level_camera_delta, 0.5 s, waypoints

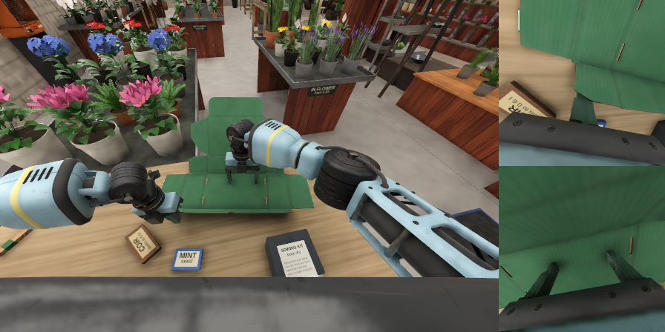R -25 532 375, 0 98 -17, 100 0 0, 90. L -231 509 210, 16 99 1, 99 -16 2, 0. Base. Head 0 50. Camera 549, 0 76 64, 100 0 0

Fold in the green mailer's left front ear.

R500508498500501500500 L519477556500501501500 B500500500
